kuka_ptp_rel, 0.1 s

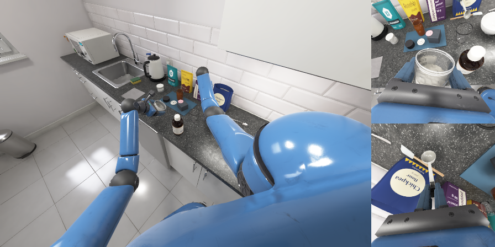R joints 23 58 47 -19 -92 3, 689 -549 142, 7 -38 -92, 49 82 -30, 13. L joints -25 41 79 26 -77 122, 676 -162 198, 40 -65 -65, -91 -20 -35, 77. Torso joints 712. Base. Head -29 50. Camera 99 -37 724, 56 -31 -77, -48 -88 0

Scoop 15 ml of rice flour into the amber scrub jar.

R: PTP_REL {A1 0.28, A2 1.45, A3 -1.73, A4 3.13, A5 0.78, A6 6.87}
R: GRIP(0.0)
L: PTP_REL {A1 -0.15, A2 -0.39, A3 -3.29, A4 -1.60, A5 6.64, A6 -0.76}
L: GRIP(67.5)
